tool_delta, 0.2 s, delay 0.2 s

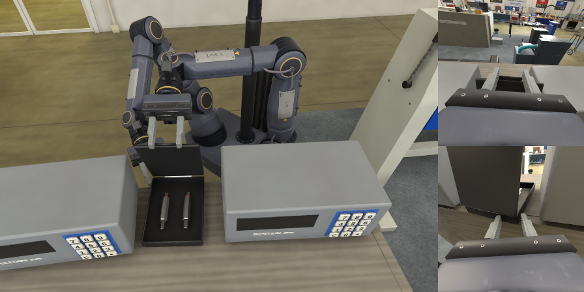R -189 666 513, 42 25 -87, -90 0 -43, 42. L -126 449 447, 2 24 -97, -100 0 -2, 50. Camera 680, -1 72 69, 100 1 0

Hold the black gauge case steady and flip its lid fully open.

R500500502500500500499 L483501412500531500495
